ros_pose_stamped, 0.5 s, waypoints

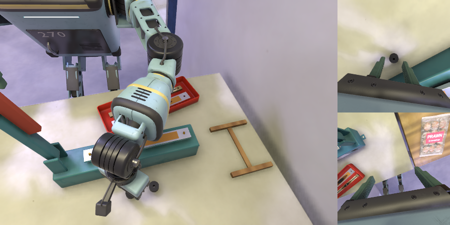R 464 -115 243, 0 0 -100, 0 -100 0, 110. L 681 244 48, 0 1 -100, -60 -80 -1, 48. Base. Camera 874 311 636, -60 8 -79, 8 100 4
right_pose: {position: {x: 0.4643, y: -0.1149, z: 0.2425}, orientation: {x: 1.000, y: 0.000, z: 0.000, w: 0.000}}
right_gripper: {position: 0.1100}
left_pose: {position: {x: 0.6812, y: 0.2443, z: 0.0482}, orientation: {x: -0.950, y: 0.313, z: 0.004, w: 0.006}}
left_gripper: {position: 0.0476}
base: {forward: 0.0000, left: 0.0000, turn_left: 0.000}

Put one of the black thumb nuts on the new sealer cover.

right_pose: {position: {x: 0.4642, y: -0.1153, z: 0.2425}, orientation: {x: 1.000, y: 0.000, z: 0.000, w: 0.000}}
left_pose: {position: {x: 0.6805, y: 0.2450, z: 0.0432}, orientation: {x: -0.954, y: 0.301, z: 0.004, w: 0.006}}
base: {forward: -0.0001, left: 0.0000, turn_left: 0.000}
